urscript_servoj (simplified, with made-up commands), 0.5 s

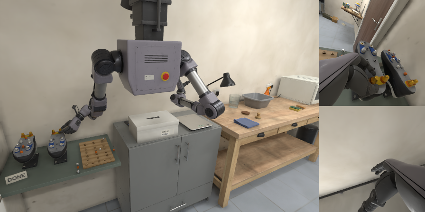R joints -46 18 139 42 64 -153, 237 -423 567, 2 -73 68, 82 40 41, 96, tips 15 -12 123, 26 105 124, 5 106 125, -16 106 122, -40 102 103. L joints 30 2 31 -48 -95 -148, 456 468 182, 21 85 -48, 97 -10 24, 13, tips 15 -27 124, 22 -66 126, 5 -44 74, -11 -40 65, -27 -38 59. Torso joints 658. Base. Camera -886 402 813, 83 -44 -34, -46 -89 3
right: servoj([-0.8110, 0.3087, 2.4342, 0.7319, 1.1188, -2.6624])
right: rq_move(0)
right: set_thumb([0.015, -0.012, 0.123])
right: set_index([0.026, 0.105, 0.124])
right: set_middle([0.005, 0.106, 0.125])
right: set_ring([-0.016, 0.106, 0.122])
right: set_little([-0.040, 0.102, 0.103])
left: servoj([0.5299, 0.0313, 0.5454, -0.8316, -1.6660, -2.5906])
left: rq_move(221)
left: set_thumb([0.015, -0.027, 0.124])
left: set_index([0.022, -0.066, 0.126])
left: set_middle([0.005, -0.044, 0.074])
left: set_ring([-0.011, -0.040, 0.065])
left: set_little([-0.027, -0.038, 0.059])
set_torso([0.658])
set_base([0.000, 0.000, 0.0000])

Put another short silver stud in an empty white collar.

left: servoj([0.4899, 0.0219, 0.6892, -0.7956, -1.7232, -2.6355])
left: rq_move(220)
left: set_thumb([0.015, -0.026, 0.124])
left: set_ring([-0.011, -0.040, 0.066])
set_base([0.000, 0.000, -0.0001])
